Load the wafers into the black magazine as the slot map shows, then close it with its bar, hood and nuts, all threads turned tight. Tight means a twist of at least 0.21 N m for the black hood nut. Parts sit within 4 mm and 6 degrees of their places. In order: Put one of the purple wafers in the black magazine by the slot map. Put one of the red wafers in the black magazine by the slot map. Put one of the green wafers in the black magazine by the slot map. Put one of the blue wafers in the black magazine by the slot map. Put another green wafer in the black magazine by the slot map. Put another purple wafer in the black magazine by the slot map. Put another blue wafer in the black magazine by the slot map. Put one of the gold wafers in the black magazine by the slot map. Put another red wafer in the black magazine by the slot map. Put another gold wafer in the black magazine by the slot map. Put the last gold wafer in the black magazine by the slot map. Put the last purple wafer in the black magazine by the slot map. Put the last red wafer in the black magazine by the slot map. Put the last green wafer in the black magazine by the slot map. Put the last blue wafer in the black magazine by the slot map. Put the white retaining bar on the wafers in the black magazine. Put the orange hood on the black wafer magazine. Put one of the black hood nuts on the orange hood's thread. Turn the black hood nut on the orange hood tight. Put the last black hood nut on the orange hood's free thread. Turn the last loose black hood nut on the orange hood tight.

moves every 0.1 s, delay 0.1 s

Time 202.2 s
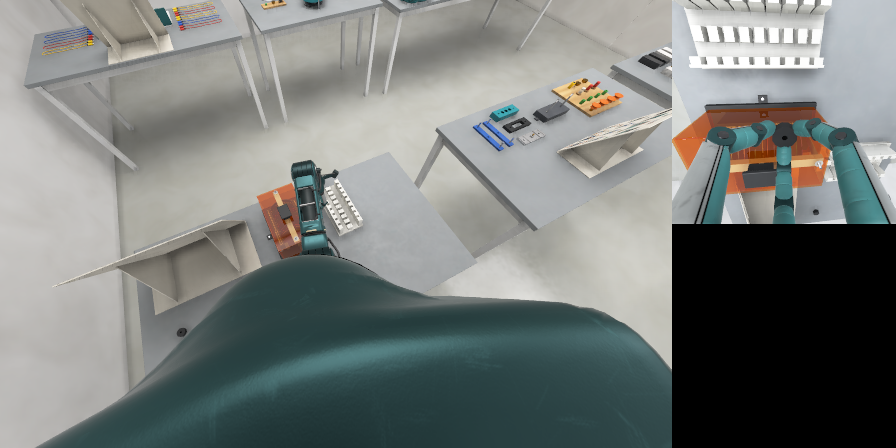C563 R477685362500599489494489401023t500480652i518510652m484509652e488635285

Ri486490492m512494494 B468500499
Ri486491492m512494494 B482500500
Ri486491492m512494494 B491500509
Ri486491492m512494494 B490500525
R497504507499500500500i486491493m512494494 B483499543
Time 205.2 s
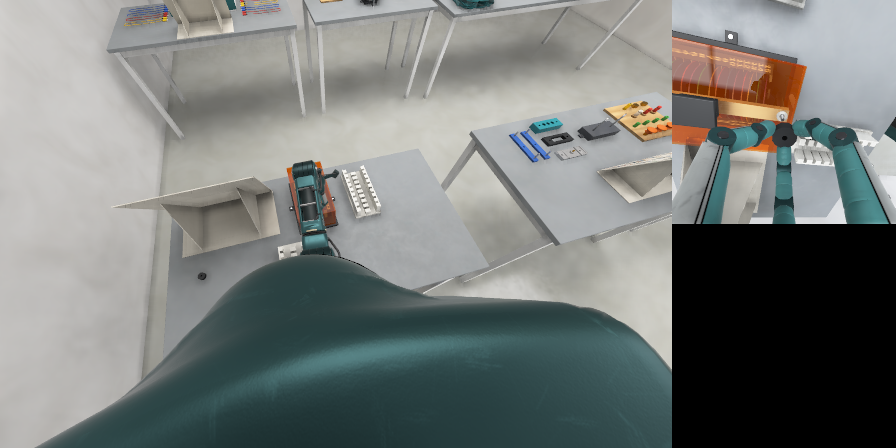C563 R477685364499600491494491401023t500480652i518510652m483510652e488635288

Ri487490492m512494494
Ri487490492m512494494
Ri487490492m512494494
R500502500i487490493m512494495
R500511500i487490493m512494494
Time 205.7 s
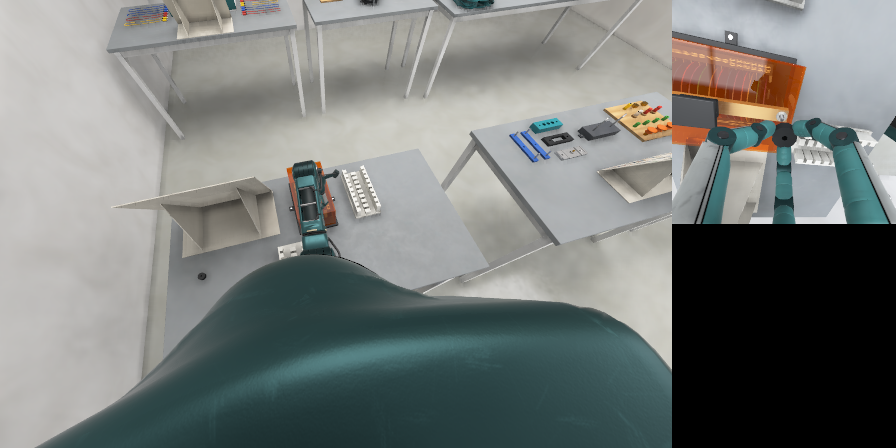C563 R478684364499600491494491401023t500480652i518510652m483510652e488635287

R500519500i487490493m512494494
R500516500i487490493m513494494
R500509500i487490493m512494494
R500505500i487490493m512494494
R500504499501500500500i487490493m512494494
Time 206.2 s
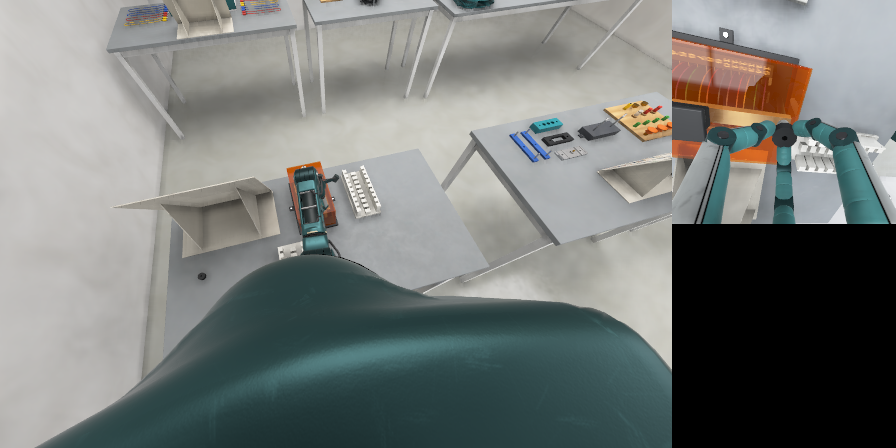C563 R478691364499600491494491401023t500480652i518510652m483510652e488635287

R500502500i487490493m512494494
R500501500i487490493m512494494
Ri487490493m512494494
Ri487490493m512494494
Ri487490493m512494494
R500502500i487490493m512494494
R500504500i487490493m512494494
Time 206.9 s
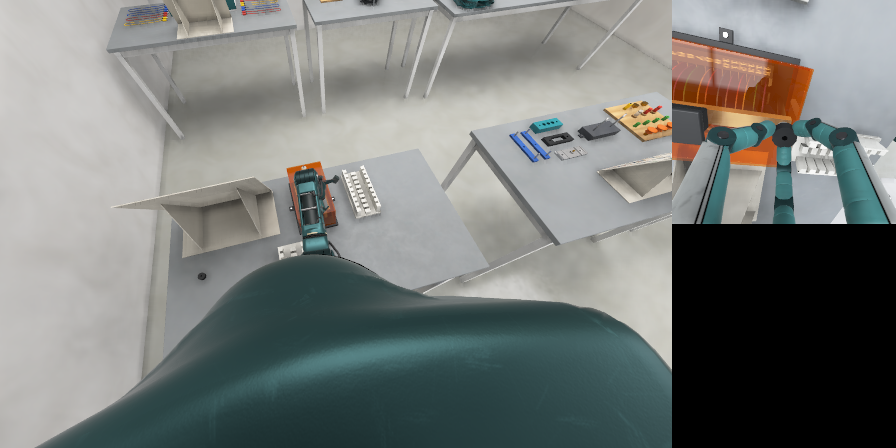C563 R478692364499600492494491401023t500480652i518510652m483510652e488636286

R500504500i487490493m512494494
R500501500500503500500i487490493m512494494
R501501500500512500500i487490493m512494494
R501501500499524500500i487490493m512494494
R501501500498538500500i487490493m513494494
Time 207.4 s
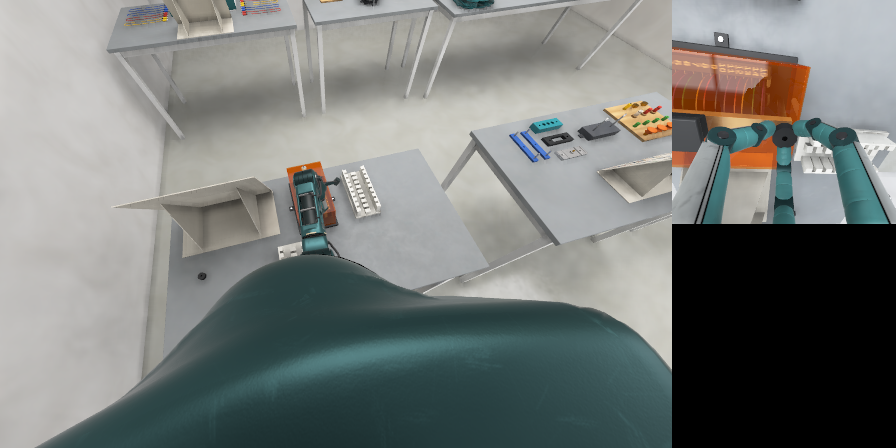C563 R478693364498600492482492402023t500480652i518510652m483510652e487635287

R501501499499547500500i487490493m513494494
R501501499499552500500i487490493m513494494
R501501499499553501500i487490493m513494494
R501500499499553501500i487490493m513494494
R501500499499552500500i487490493m513494494
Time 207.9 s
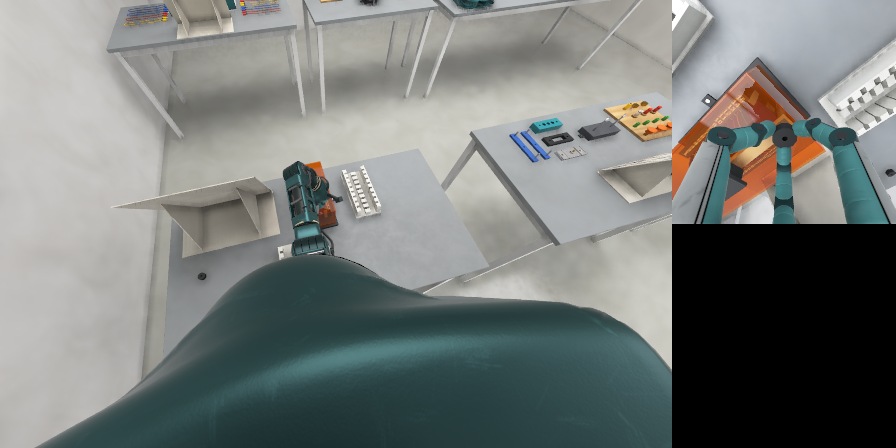C563 R478693364490599496412489453023t500480652i518510652m483510652e484631293

R501500499499552500500i487490493m513494494
R500500499499553501500i487490493m513494494
R500500499500553501500i487490493m513494494
R500500499500552500500i487490493m513494494
R500500499499552500500i487490493m513494494
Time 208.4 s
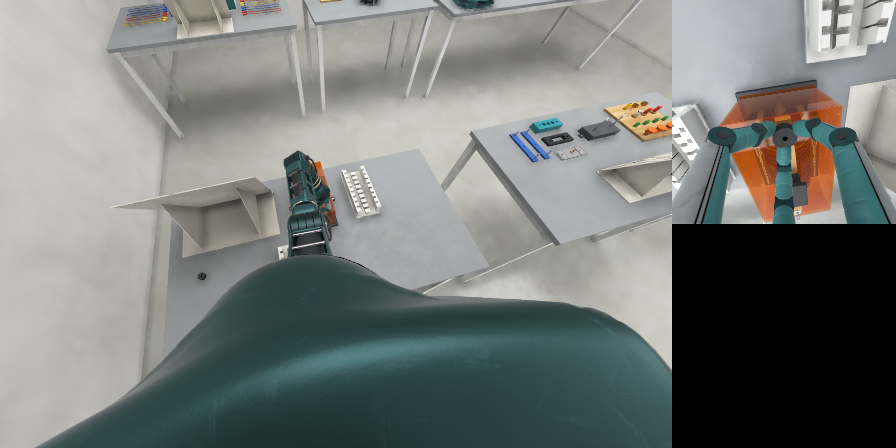C563 R478693364490599507417488554023t500480652i518510652m483510652e482619306

R500500499499553501500i487490493m513494494
R500500499500553501500i487490493m513494494
R500499499500552500500i487490493m513494494
R500499499500552500500i487490493m513494494
R500500500500553500500i486490493m513494494
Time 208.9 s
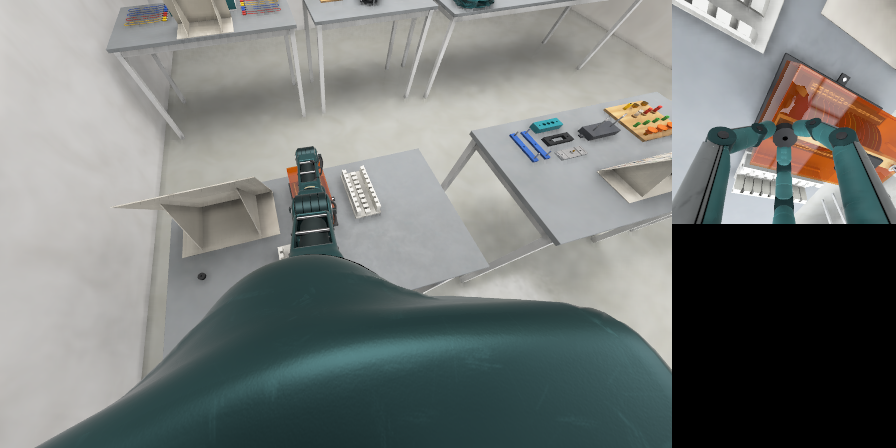C563 R478693364499599512489488599023t500480652i518510652m483510652e485613312

R500500500500553500500i486490493m513494494
R500500500501553500500i487490493m513494494
R500500500501553501500i486490492m513495494
R500500500501552501500i486490493m513495494
R500500500501552500500i486490493m513495494
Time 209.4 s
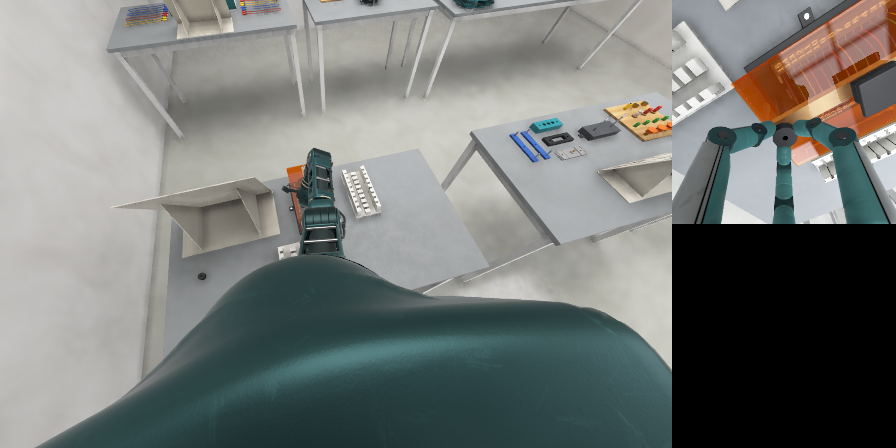C563 R478693363510599506582489557023t500480652i518510652m483510652e491621305

R500500501501553500500i486490493m513495494
R500500501501554500500i486490492m513495494
R500500501501553500500i486490492m513495494
R501500501501553499500i486490493m513495495
R501500501501553499500i486490493m512495495
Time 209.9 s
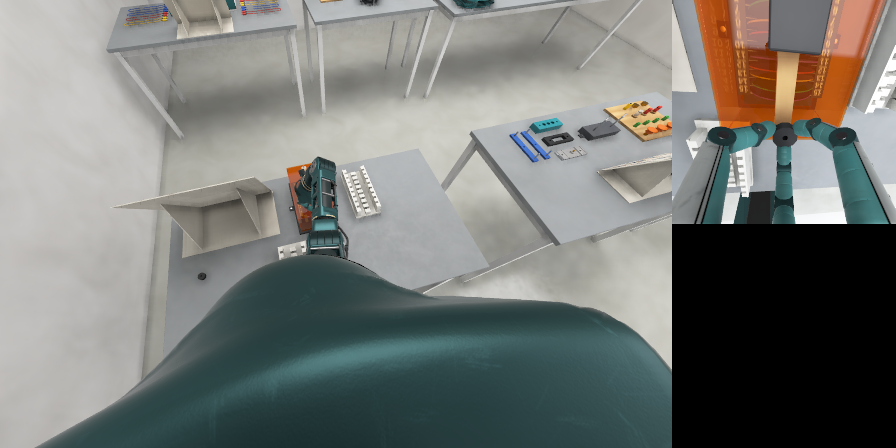C563 R477693364511599496596488473023t500480652i518510652m484509652e492629296

R501500500501553499500i486490492m512495494
R501500500501550499500t501510496i486490492m513495494
R501500500502541499500t501510496i486490492m512495494
R501499500502529499500t501510496i486490493m512495494
R501499500501515499500t501510496i486490493m512495494
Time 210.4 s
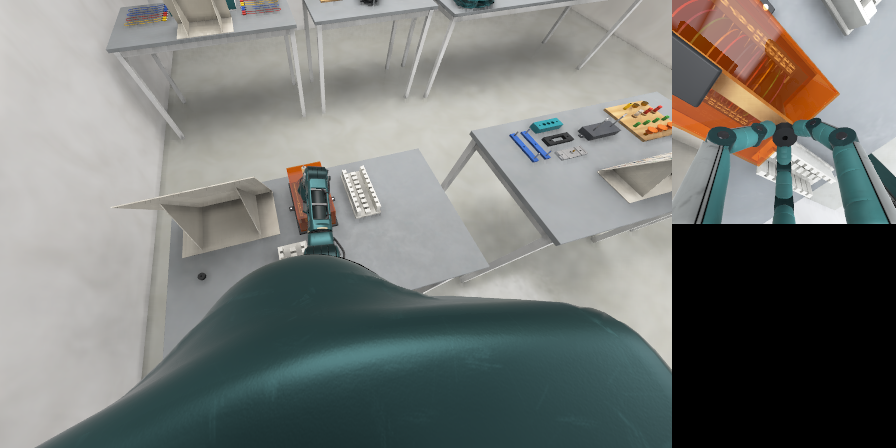C563 R477693364504599489542488410023t500480652i518510652m484509652e490634289

Ri486490492m512495494
Ri486490492m512495494
Ri486490492m512495494
Rt500507497i490493495m509497496
R500500500500499499500t500502499i497498499m503499499
R500499500500496499500t500499500i501500500m499500500
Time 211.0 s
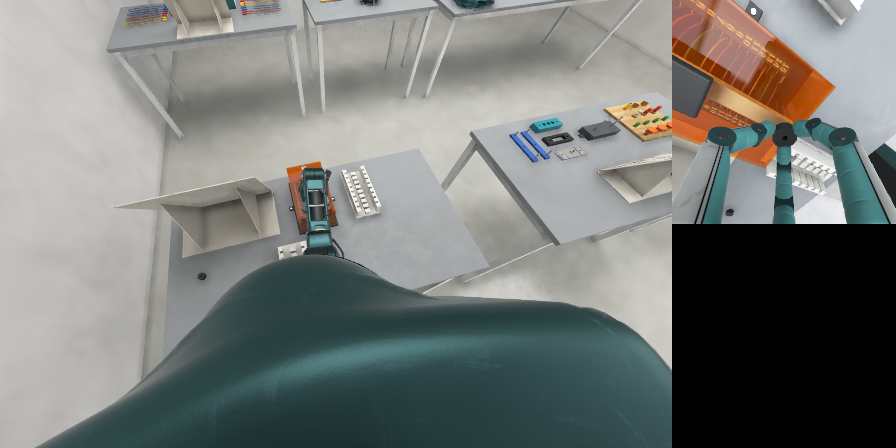C563 R477693364503599489535489407024t500480652i518510652m483510652e489635288

R501497499500488500500t500498500i501501500
R501496499501478501500t500498500i501501500m498501500
R501496500501464501500t500498500i502501500m498501500
R501497500500453500500t500495500i505503500m493504500
R500498500500448500500t500495500m494503500
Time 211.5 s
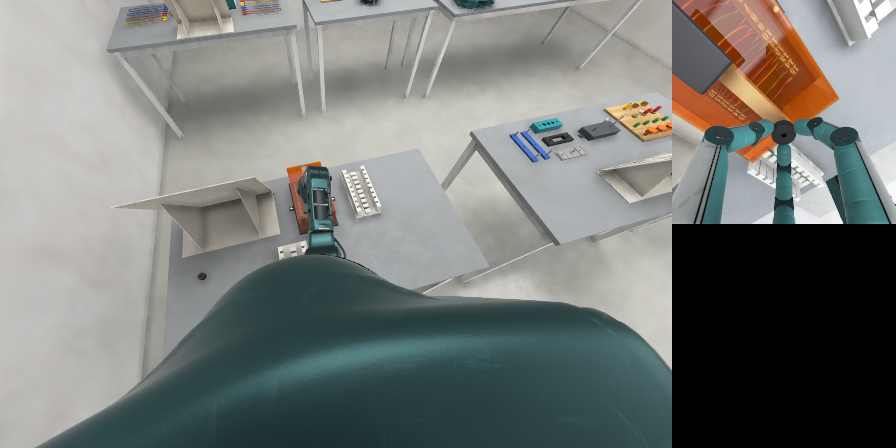C563 R478692364507599492563489423029t500477652i520512653m481511653e491634289

R500499500500447501500
R500500501500448501500
R500500500500448500500
R500500500500448500500
R500499500500447500500
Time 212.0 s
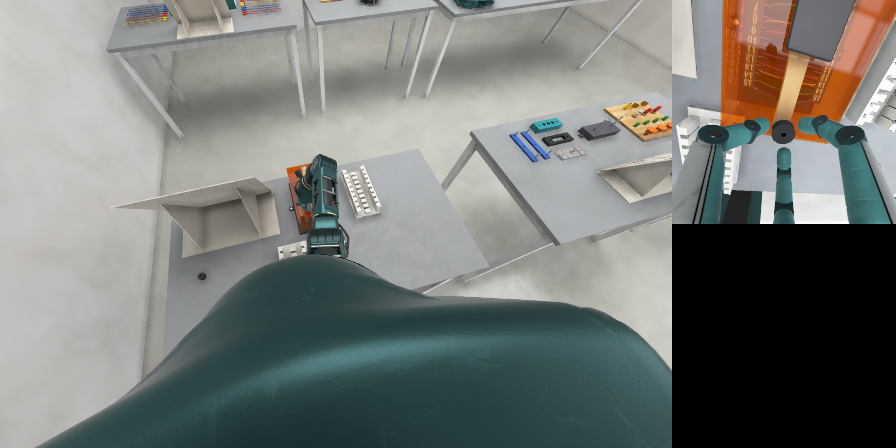C563 R478692364511599501599489509040t500472652i524514653m476514653e492627299

R500499500500447500500
R500500500499447500500
R500500500499448500500
R500499500500448500500
R500499499500448500500
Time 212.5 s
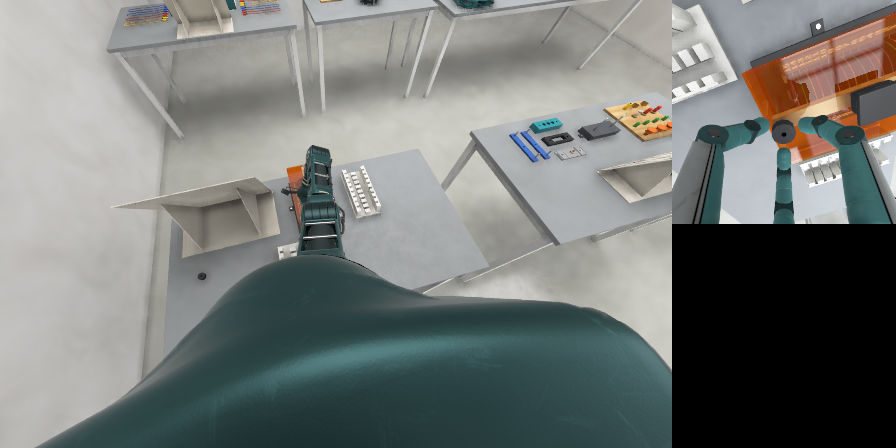C563 R478692364505599509548489587040t500472652i524514653m476514653e489616310

R500499499500448500500
R500500500500448500500
R500500500500447499500
R500500501500447499500
R500500500500447499500
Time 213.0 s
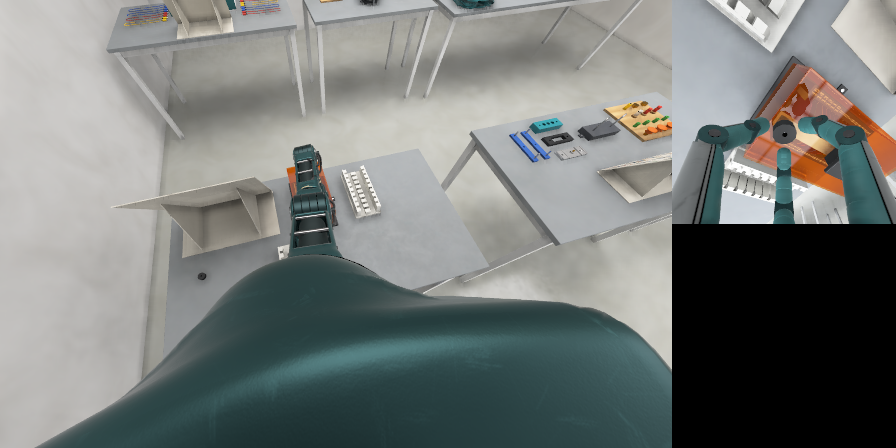C563 R478691364494599509446489583040t500472652i524514653m476514653e483615310

R499500500500448500500
R500500500500448500500
R500500500500448500500
R500500500500447499500
R500500500501447499500
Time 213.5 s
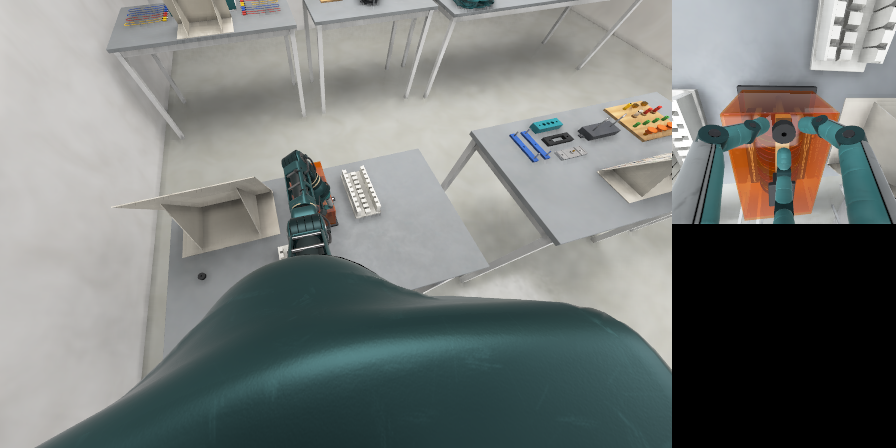C563 R478691364489599501401489512040t500472652i524514653m476514653e482623302

R500500500501448500500
R499501499500448500500
R500501500500448500500
R500502500500448501500
R500502500500450501500
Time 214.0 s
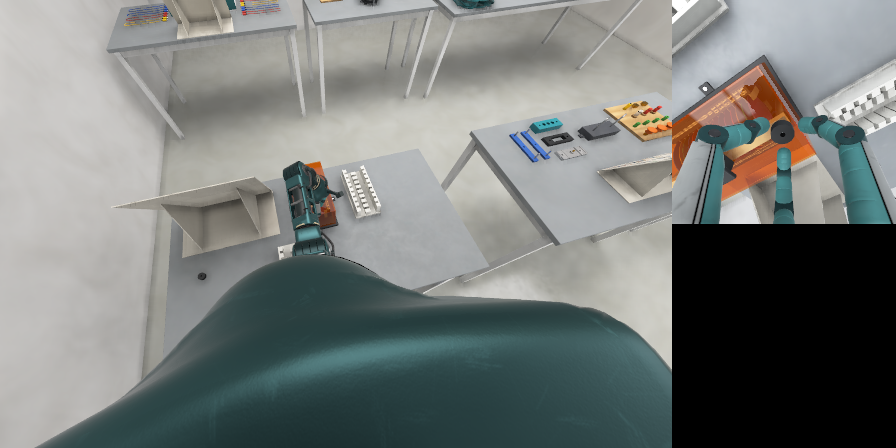C563 R478692364494599491443489419040t500472652i524514653m476514653e485633290

R500503500500459500500
R501502501500471500500
R501502500500485500500
hold
hold
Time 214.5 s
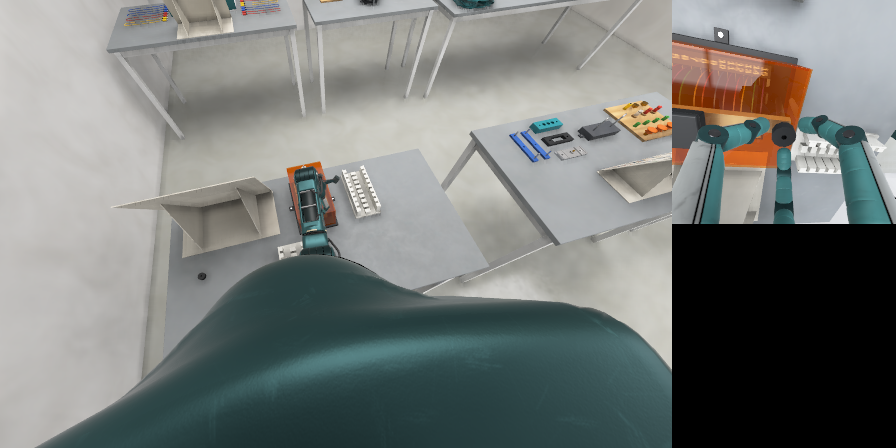C563 R478693364500599489494489401040t500472652i524514653m476514653e488635288

Ri499499500m501499500
Rt500504501i495497500m505497500
hold
Rt500505500i495497499m505497499
Rt500506500i495497500m505497500
Rt500506500i495497500m505497500
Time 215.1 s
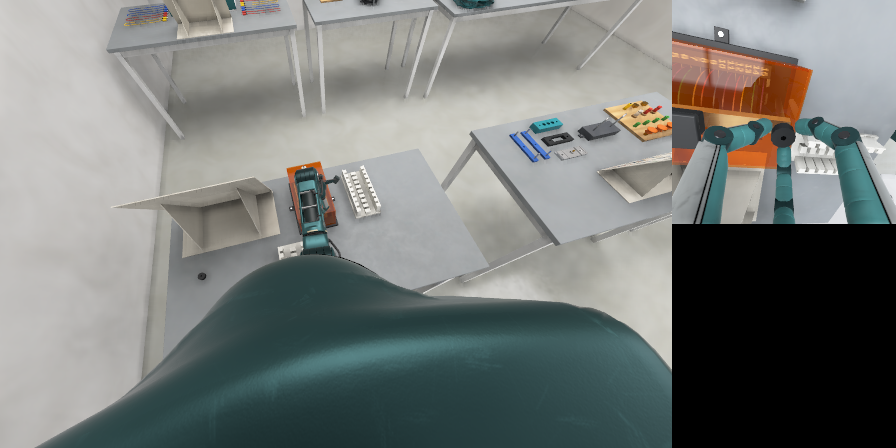C563 R478693364499599489494489401030t500476653i520511653m480511653e488635288

Rt500505500m501500500
Rt500503498i496498498m504498498
Rt500507496i491495495m509495495
Rt500510495i488493493m514492493
Rt500508497i490495495m511494495
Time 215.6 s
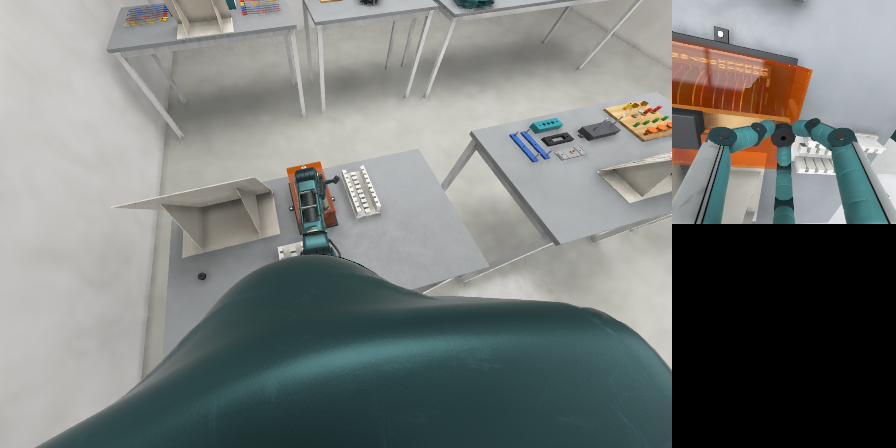C563 R478693364499599489494489401024t500479652i517510652m482510652e488635288

R500499500500507500500
R500499500500517500500
R500500500499531500500
R500500500499543500500
R500500500500550500500
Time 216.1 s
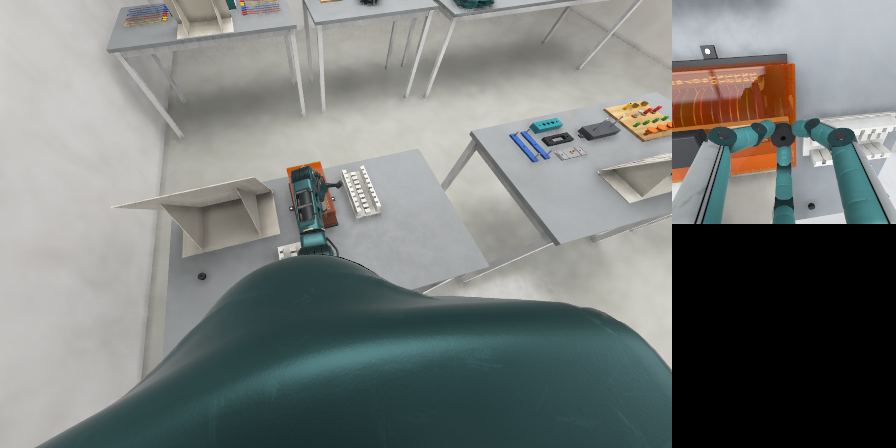C563 R478693364494599489453488413024t500479653i517510652m482510652e486633290

R501500500500553500500t500509496i490494495m511493495
R501500500500553500500t500510496i488493494m512493494
R500500500500553499500t500511495i487493493m514492493
R500500500500552499500
R501500500500552500500
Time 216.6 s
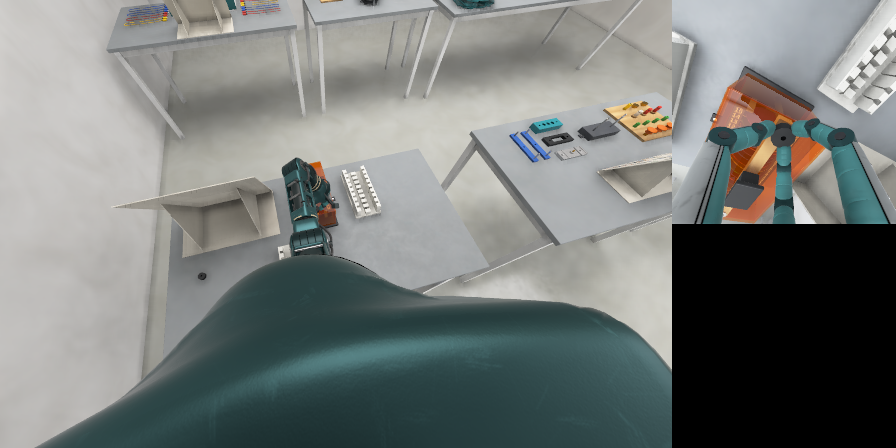C563 R478693364488599499401488490023t500480652i517510652m482510652e482626299

R501500499500553500500
R501500499499553500500
R501500500499553501500
R501499499500553501500
R501499499500553501500
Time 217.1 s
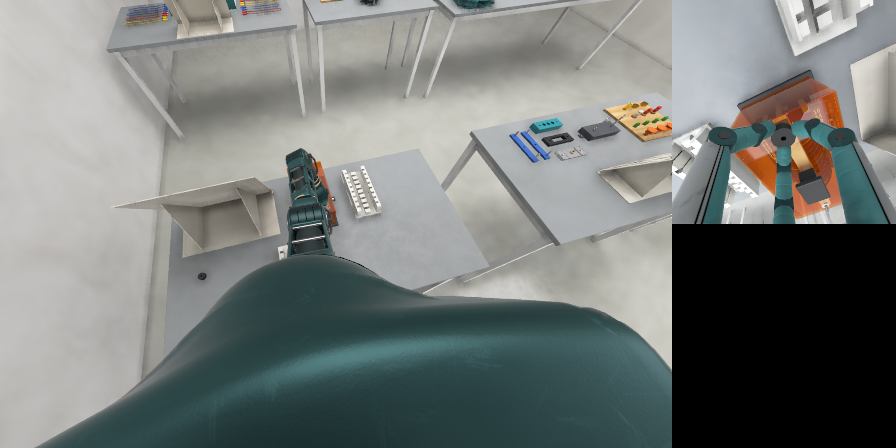C563 R478693364492599509429488570023t500480652i517510652m482510652e482617308

R500500499500552501500
R500500499500553501500
R501500499500553501500
R500500499500553501500
R500500499500553501500
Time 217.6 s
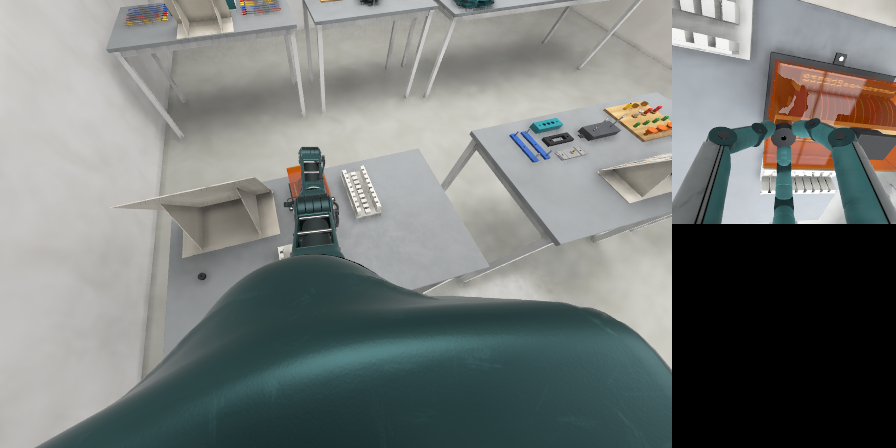C563 R478693364503599512518488598023t500480652i517510652m483510652e486613311

R500500499500553501500
R500500499501553501500
R500500499501553501500
R500500499501554501500
R500500500501553501500
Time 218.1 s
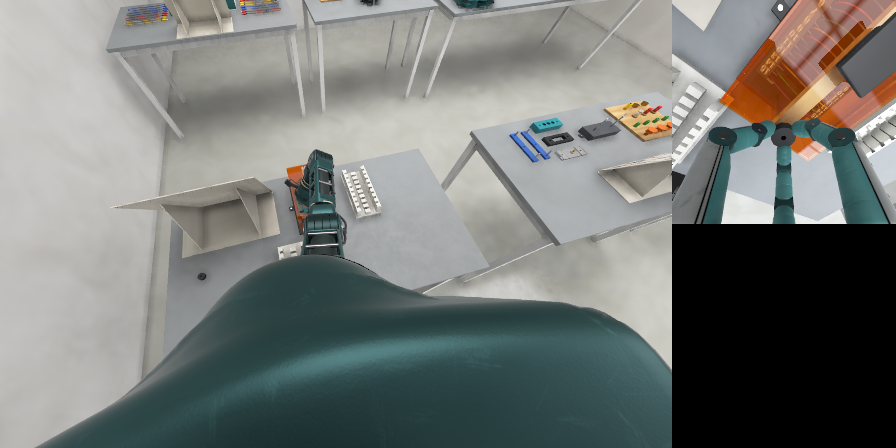C563 R478693364512599503594487531023t500480652i517510652m483510652e491624302

R500500500501553501500
R500500499502553501500
R500500499502553500500
R500500500501553500500
R500500500501553500500
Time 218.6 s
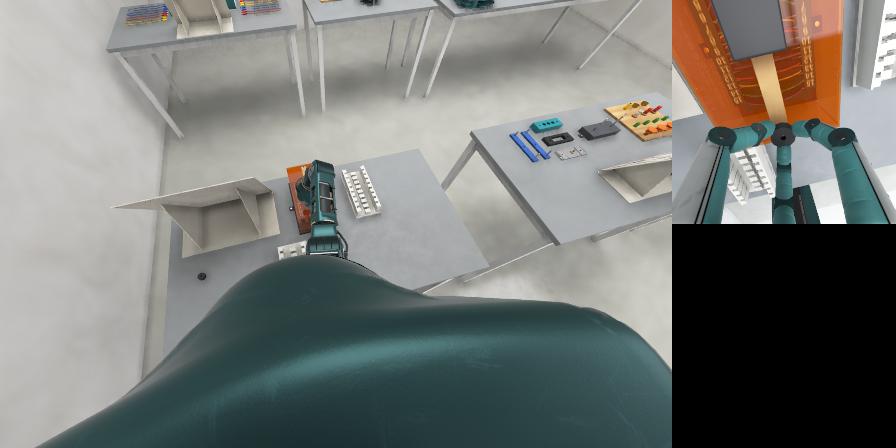C563 R478693364510599491578487439023t500479652i517510652m483510652e491632292

R500500500501546500500
R500500500502536500500
R500500500502522500500
R499500500501509500500
hold
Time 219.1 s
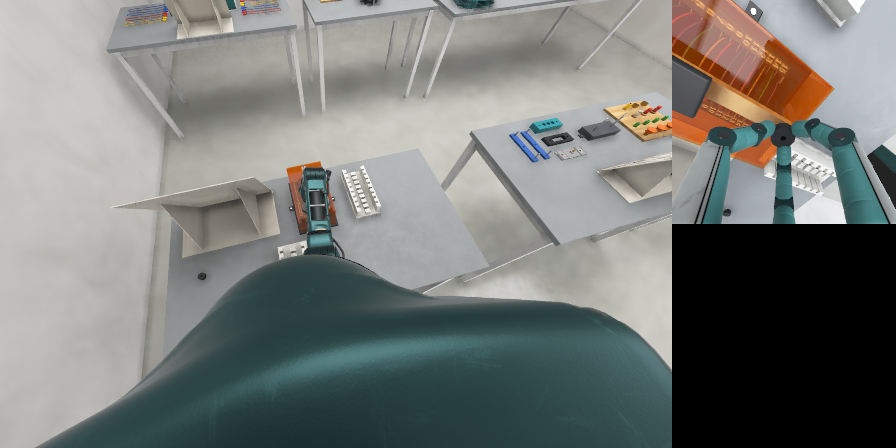C563 R478693364504599489535488407023t500479652i517510652m483510652e490634288

hold
R500500500500499499500t500508497i491495496m509494496
R499499500500497499500t500502499i497498499m503498499
R499498500501489500500t500499500i501500500m499500500
R499496500501479501500t500499500i501501500m499501500
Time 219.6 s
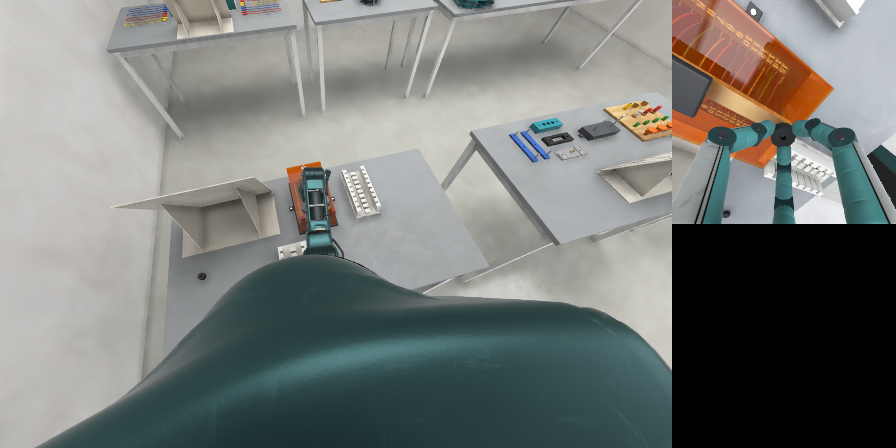C563 R478693364505599490541488410026t500478652i518510653m482510653e490635288

R500496499500465501500t500498500i501501500m498501500
R500496499500453500500t500498500i501501499m498501500
R500498499500448501500t500494499i505503499m494503499
R500499500500448501500m495503500
R500500501500448500500t500497500
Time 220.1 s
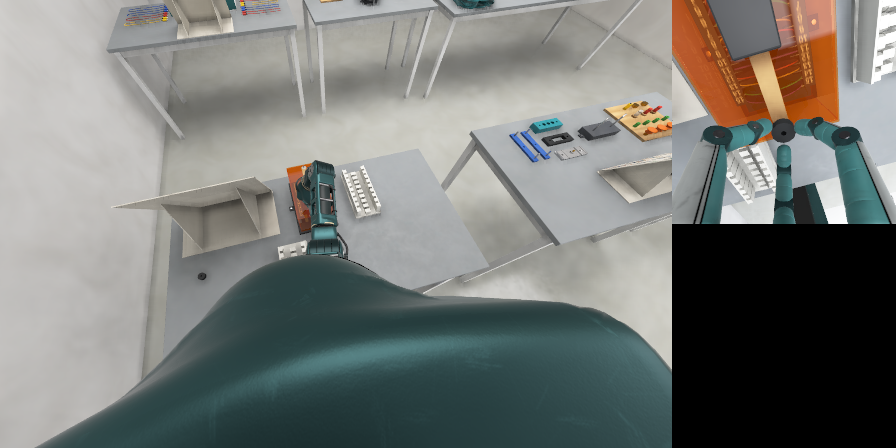C563 R478692364510599497594489469036t500472652i522513652m478513652e492631294

R500500501500448500500
R500500500500448501500
R500500500500448501500
R500499500500447500500
R500499500499447500500
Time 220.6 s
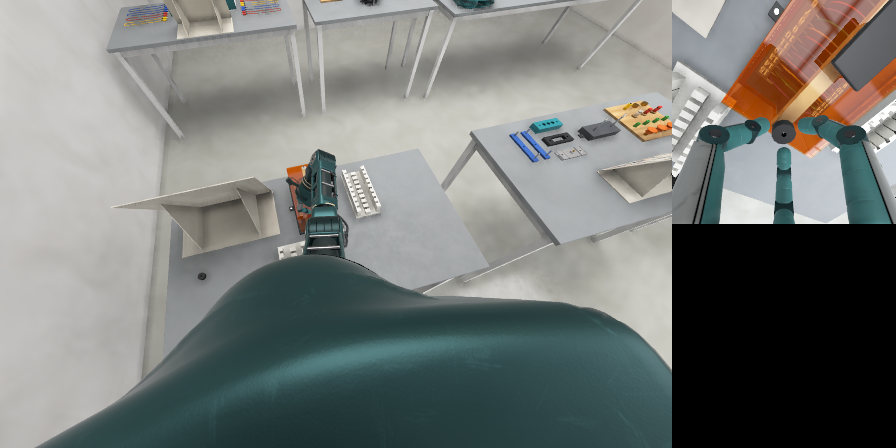C563 R478692364508599507579489561039t500472652i524514652m476514653e491621306

R500500500499448500500
R500500500500448500500
R500499499500448500500
R500499499500447500500
R500499500500447499500
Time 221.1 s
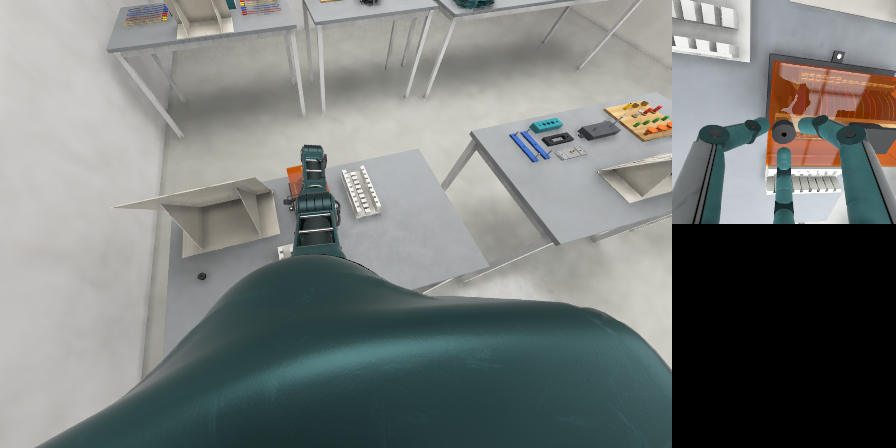C563 R478692364500599510503490599039t500472652i524514652m476514653e487613312

R500500500500448499500
R500500500500448500500
R500500500500448500500
R500500500500447500500
R500500500500447499500
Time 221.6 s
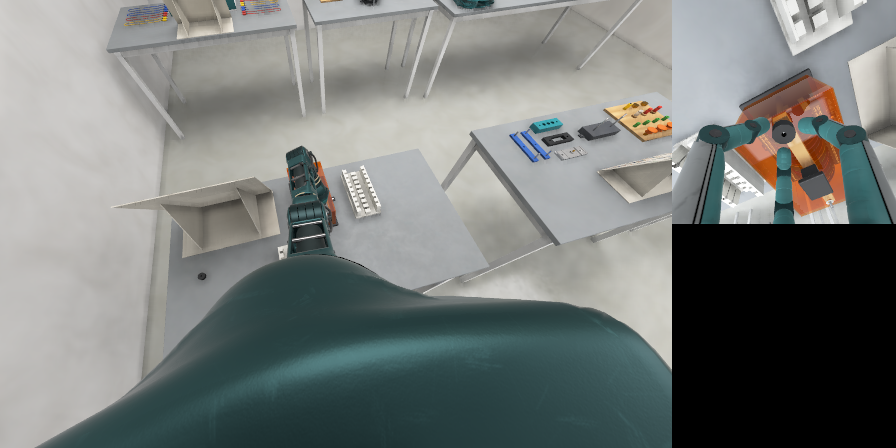C563 R478692364491599506420489559039t500472652i524514652m476514653e482616309

R500500500500447499500
R499500500500448500500
R500501500501448500500
R500501500501448500500
R500500500500448500500
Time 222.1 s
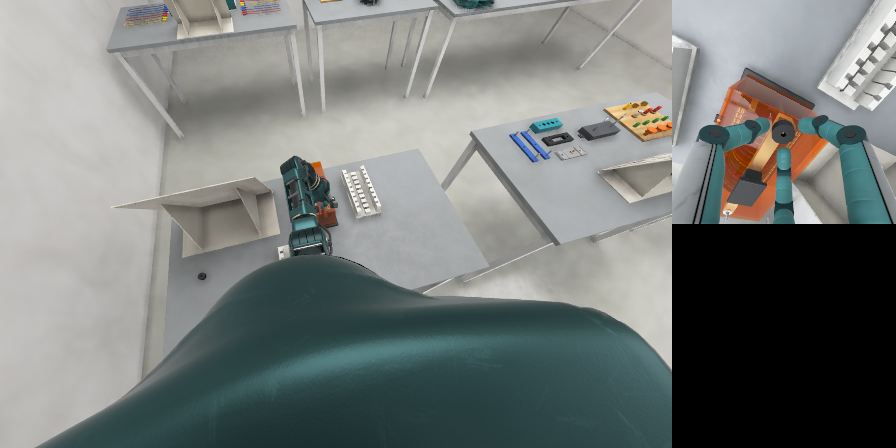C563 R478692364490599496407489466039t500472652i524514652m476514653e482627297

R500500500500448500500
R500502500500447500500
R500503500500449501500
R500502500500459501500
R501502500500470500500
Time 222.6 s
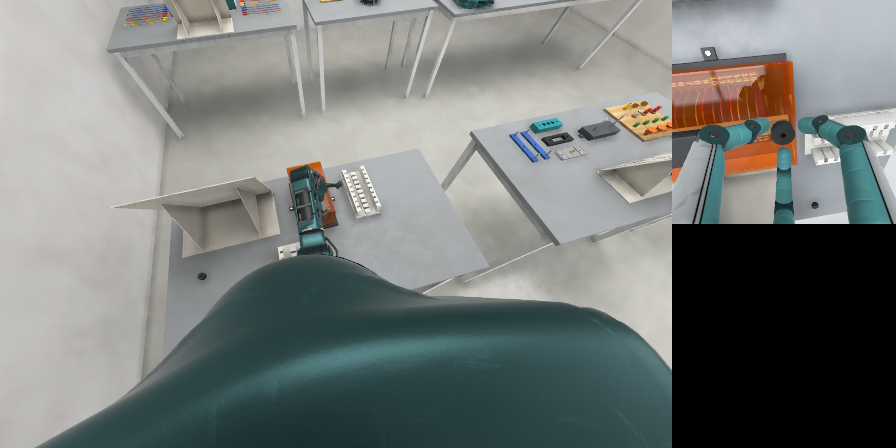C563 R478692364498599489479489403039t500472652i524514652m476514653e487634288

R500502500500484500500
hold
hold
R501500500499500500500
hold
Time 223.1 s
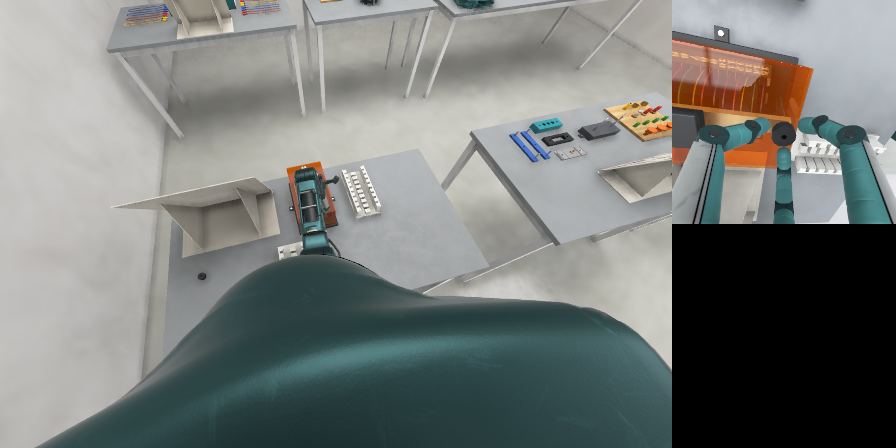C563 R478693364499599488494488401039t500472652i524514652m476514653e488634288

R500500500500500500500t500505500i497498501m505497500
hold
Rt500505500i496498500
Rt500505500i495497500m505497500
Rt500505500i495497500m505497500
